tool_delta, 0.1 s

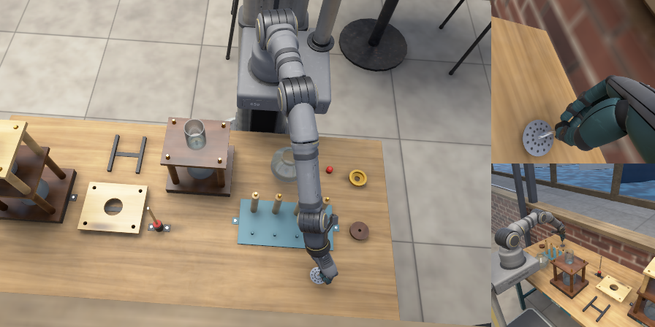R 253 1132 221, 0 100 0, 44 0 -90, 7, tips 13 28 104, 18 48 105, 3 47 105. Base. Camera 1206, 2 90 45, 100 -3 0

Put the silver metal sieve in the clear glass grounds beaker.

R495495475500500502493t501507498i500494498m500498499 B500500500
